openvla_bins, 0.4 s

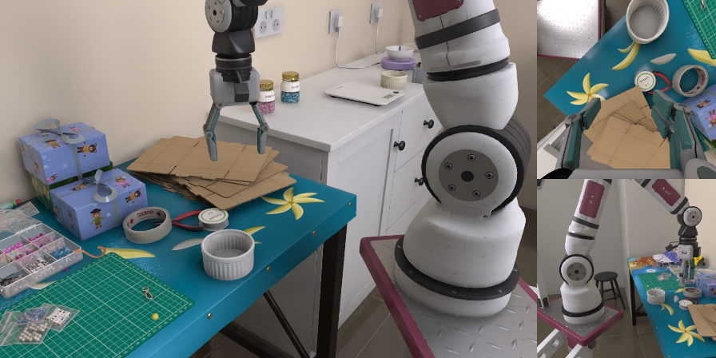R -59 -59 873, 1 90 44, -98 10 -19, 80. Camera 491, 0 -90 -44

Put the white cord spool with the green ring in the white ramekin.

94 178 141 129 171 148 170
